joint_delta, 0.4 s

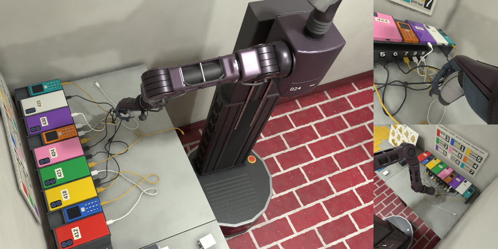R joints -29 88 -86 104 0 -54 -120, -100 -544 120, 12 -24 -96, -72 -68 8, 0, tips 15 36 91, 15 46 93, 6 38 53, -8 36 47, -18 35 42. Torso joints 839. Base. Camera 716 -735 1450, -46 27 -84, 32 94 12

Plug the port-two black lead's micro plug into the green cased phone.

R511501510526517473475500t501507496i502493496m500500500r500500500l501499501 B500500500
